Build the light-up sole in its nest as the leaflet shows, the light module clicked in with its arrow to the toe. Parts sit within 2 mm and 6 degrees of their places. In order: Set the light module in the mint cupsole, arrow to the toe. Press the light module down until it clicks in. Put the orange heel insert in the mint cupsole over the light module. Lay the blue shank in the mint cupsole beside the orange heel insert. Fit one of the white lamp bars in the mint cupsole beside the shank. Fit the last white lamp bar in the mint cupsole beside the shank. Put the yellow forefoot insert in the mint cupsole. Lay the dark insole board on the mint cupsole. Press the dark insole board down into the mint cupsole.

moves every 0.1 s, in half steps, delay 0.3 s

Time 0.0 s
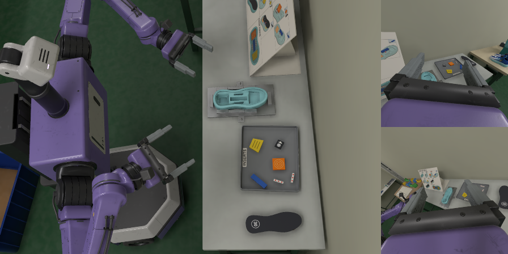C567 R460758343573529561552534422094e387791250 L471800428583511445444505417094e365788516

hold
B505500505
B518500518
B534501534
R514504505 L510506505 B546502546
B549502549
R506502506 B543502542
B530501529
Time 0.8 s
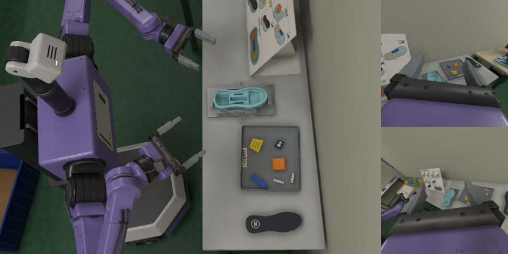C567 R470757351569529566557534425094e401791252 L476799437586510450450505414094e365788518

hold
R487496493 L491494493
hold
R496498496
hold
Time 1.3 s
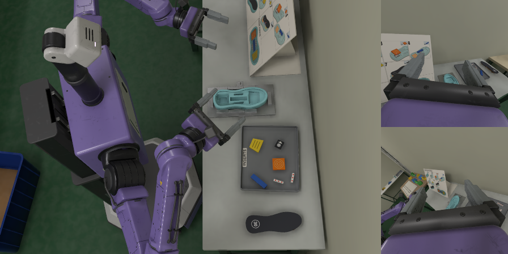C567 R491758369561530573565534432094e435790263 L486800454591511460459504409094e365789522

hold
hold
hold
hold
hold
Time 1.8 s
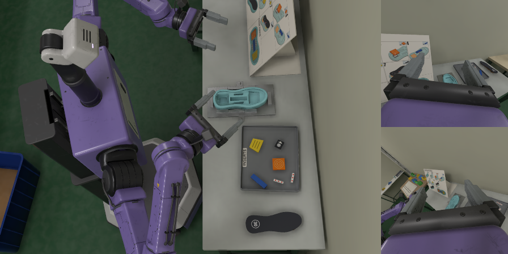C567 R490758368562529573565534432094e434791262 L486800453591511460459504409094e366788521

hold
R502500500
R508506501498500500500
R524516502494498501500
R544530507488498501500
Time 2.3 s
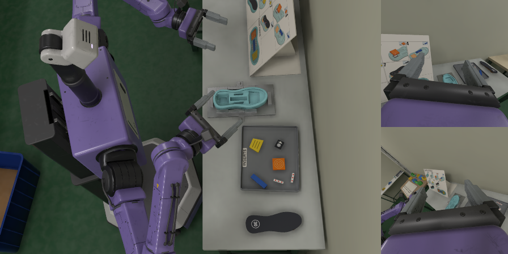C567 R489758367562529573565534432094e434791262 L486800453591511460459505409094e366788521

R563546511482496502500
R581564514478496502500
R595586518474494503500
R604610521470492503500e546480519
R608634523465488504500e557486528
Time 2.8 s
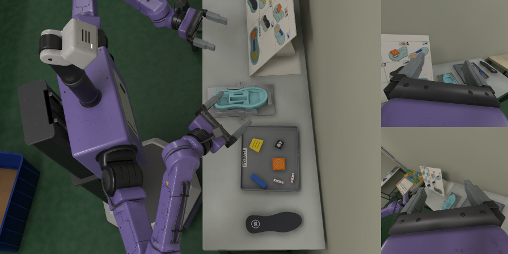C567 R497763368560535572566529431094e436789263 L485800453591511460459505409094e366788521

R606658523463486504500e563498533
R598678524463484504500e565508535
R584694523463482506500e565520537
R568704519465480506500e560526538
R550708517467478507500e555534536
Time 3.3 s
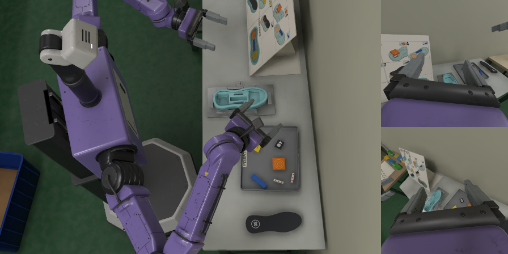C567 R518788373554552566570515431094e445785268 L485800453591511460459505409094e366788521

R533702513471478507500e549542533
R517686510473478505500e539548534
R505662507479482506500e531544527
R498630504483484504500e522540522
R494596501488488503500
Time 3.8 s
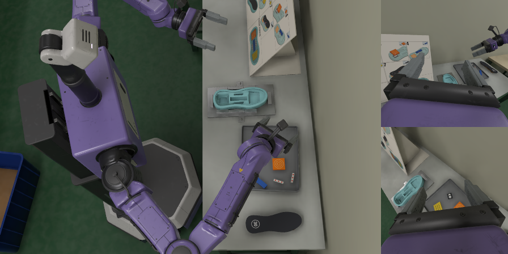C567 R530832377540571558581503441094e459792277 L485800453591511460459505409094e366788521

R494558499
hold
hold
hold
hold
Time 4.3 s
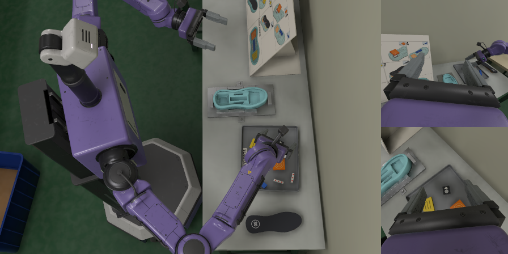C567 R530851378534576555585500448094e462797280 L485800453591511460459505409094e366788521

R500500500500500502460
R500500500500500502460
R500500500500500500460
R500500500500500500485
hold
hold
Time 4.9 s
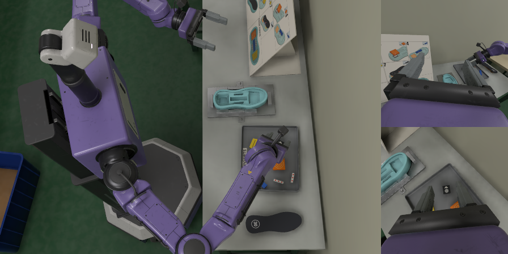C567 R530852378534576555585500448042e462798280 L485800453591511460459505409094e366788521

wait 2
R503514506
R509530513
R510546517
R510552517
R507550513
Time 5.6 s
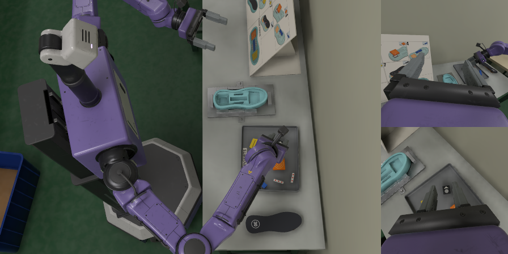C567 R530853378534576555585500448039e463798280 L485800453591511460459505409094e366788521

R505542509
R502534504
R502524502
hold
R500506500
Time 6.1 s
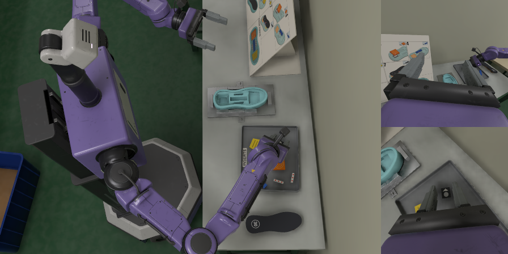C567 R532862381533576555585500448039e466801284 L485800453591511460459505409094e366788521

hold
R498500500500500500481
hold
hold
hold
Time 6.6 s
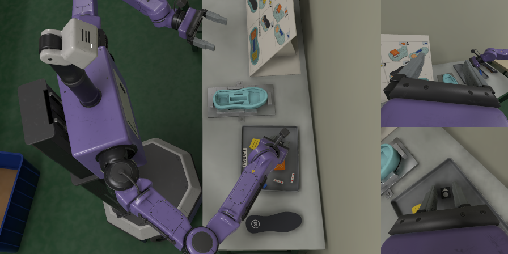C567 R532865381534576555585500448039e466802285 L485800453591511460459505409094e366788521

hold
R500500500500500500496
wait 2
R498482502
R493464505500504500505
R480448520500514500500
R464446537498526502500
R446452555498536502500
R437458564498544500500e527498533
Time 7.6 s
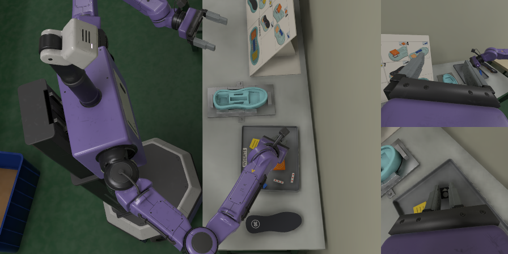C567 R532863381534576555585500447023e466801284 L486800453591511460459505409094e366788521

R431466569500548498500
R428470571502550498500
R426474571502550498500
R424478571500552500500
R422484570500552500500
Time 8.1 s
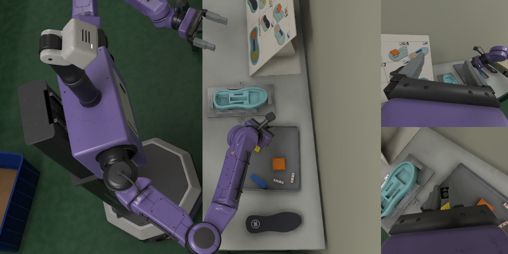C567 R521853391545577544570500429023e469799288 L485800453591511460459505409094e366788521

R422486572500550500500
R420492570500550500500
R420496570500550500500
R421502568498550500500
R423508566498548500500
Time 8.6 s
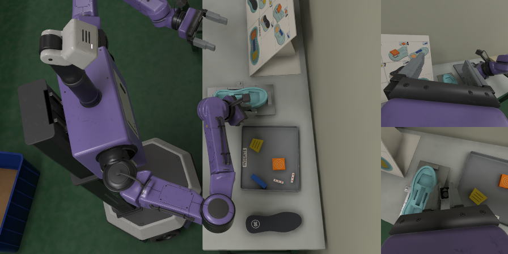C567 R504849408559577524537500407023e482796315 L485800453591511460459505409094e366788521

R432520559498540500500
R441530548500532500500
R463534530500520500500e487522569
R480532514
hold
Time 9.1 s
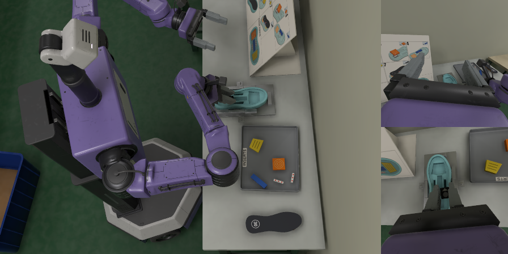C567 R490850420564577504507500400023e484793340 L485800453591511460459505409094e366788521

R498510502
hold
hold
hold
hold
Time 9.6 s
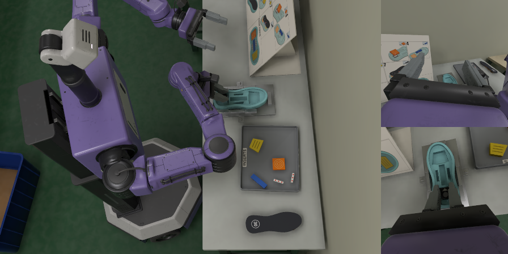C567 R485855424564577499498500400023e482796349 L485800453591511460459505409094e366788521

R500500498
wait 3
R500506500500500500506
R500512502
R498518502500498500500
R498518502
R498516502
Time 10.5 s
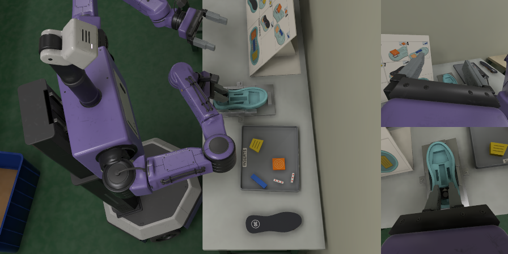C567 R485856424564577499499500400023e482796349 L485800453591511460459505409094e366788521

R500512500
hold
hold
hold
hold
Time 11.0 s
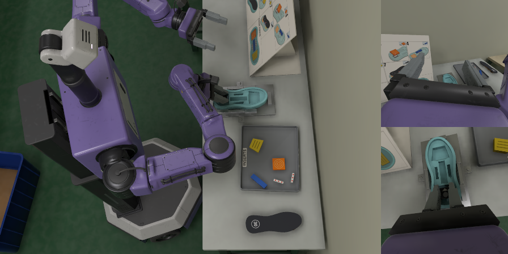C567 R485859425564577499499500400023e482799349 L485800453591511460459505409094e366788521

hold
R498498500
R498496500
R498498500
R500502500
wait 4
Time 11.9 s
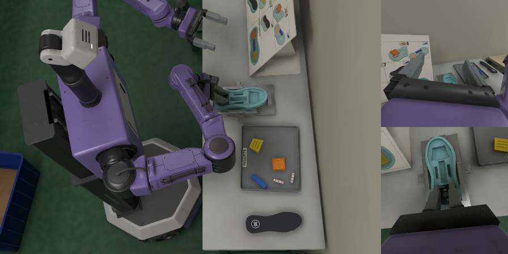C567 R485859424564577499499500400023e482799349 L485800453591511460459505409094e366788521

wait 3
R500500500500500500510
R500500500500500500504
hold
hold
R500498500
R500496500
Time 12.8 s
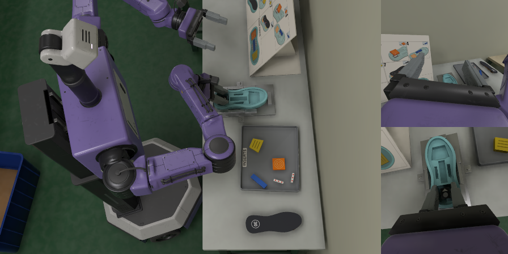C567 R485859425564577499499500400027e482799349 L485800453591511460459505409094e366788521

R500494500
hold
hold
hold
R500500498500500500473
hold
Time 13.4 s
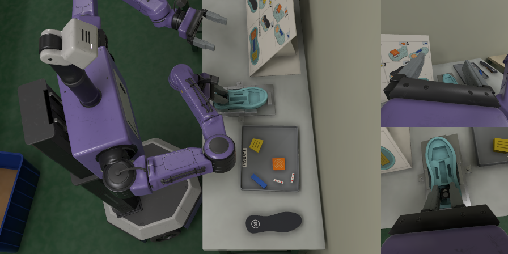C567 R485859425564577499499500400027e482798349 L485800453591511460459505409094e366788521

hold
hold
hold
hold
R498504500
R498508500
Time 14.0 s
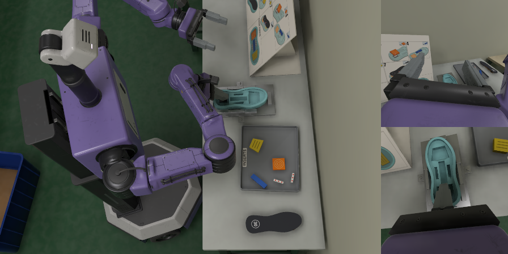C567 R485859424564577499500500400000e482798349 L485800453591511460459505409094e366788521

R498514500
R500516500
R500520500
R502526500
R502530500
R502532500
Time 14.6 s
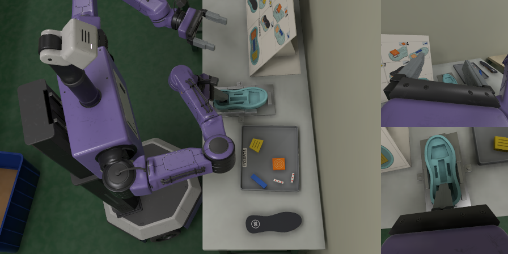C567 R484860424564577499499500400000e482799350 L485800453591511460459505409094e366788521

R502534500
hold
hold
hold
hold
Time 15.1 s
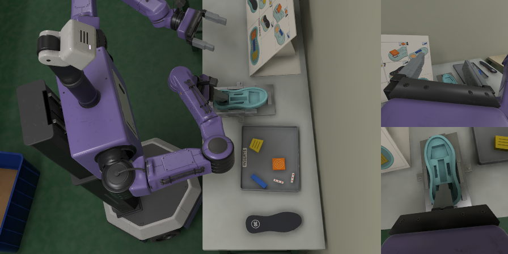C567 R485861424566575500499501400000e481800350 L485800453591511460459505409094e366788521

hold
R500506500
R502486498
R512462485
R524440466
R543440436
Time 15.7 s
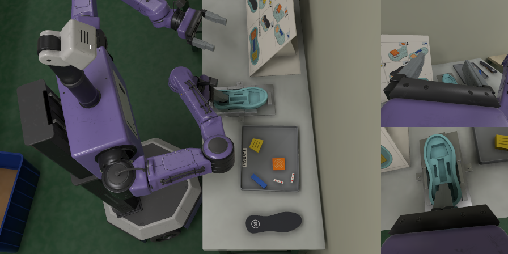C567 R485862424565576499499500400000e481800350 L485800453591511460459505409094e366788521

R559454412
R573474397500502500500
R580484390500502500540
R580492386500502500540
R578496385500502500540
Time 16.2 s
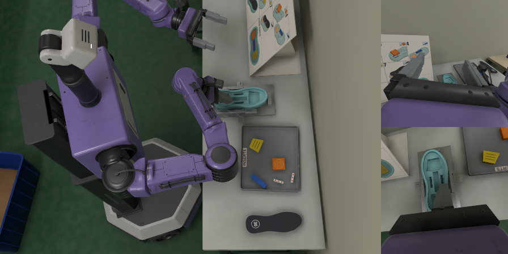C567 R490853416564577500500500400000e484795339 L485800453591511460459505409094e365788521

R578500385500502500523
R578504385
R580506386
R578510385
R578514387e444516404
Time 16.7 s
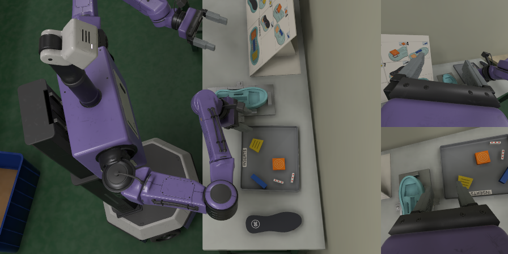C567 R507851393564577499499500400057e481794312 L485800453591511460459505409094e366788521

R573520393
R564528408
R550534427
R531534455
R514530477
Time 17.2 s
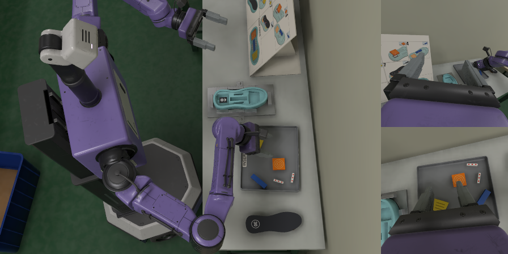C567 R523853370564577499498500400057e471796290 L485800453591511460459505409094e366788521

R505520492
hold
R500504500
hold
hold
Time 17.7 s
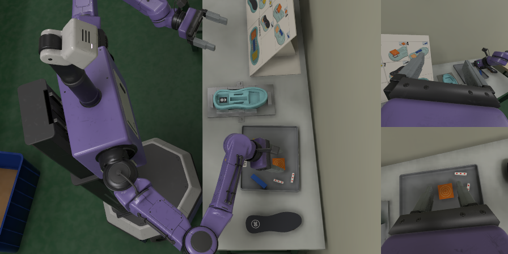C567 R530859360564577499498500400057e466798284 L485800453591511460459505409094e366788521

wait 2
R504508500
R506518501
R508524501
R506524501
R504520500
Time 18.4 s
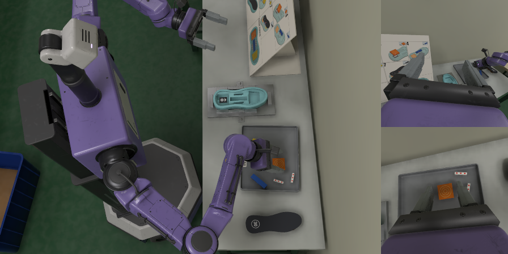C567 R530860360564577499498500400057e466798284 L485800453591511460459505409094e366788521

R502516500
hold
hold
hold
R500500500500500502480
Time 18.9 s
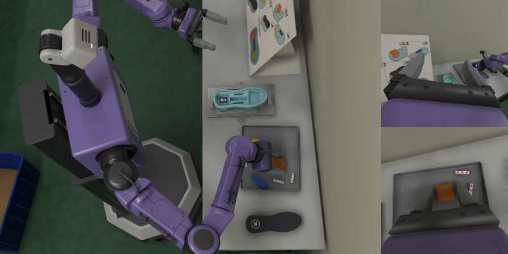C567 R531865361564577499498500400057e467800286 L485800453591511460459505409094e366788521

hold
hold
hold
hold
hold
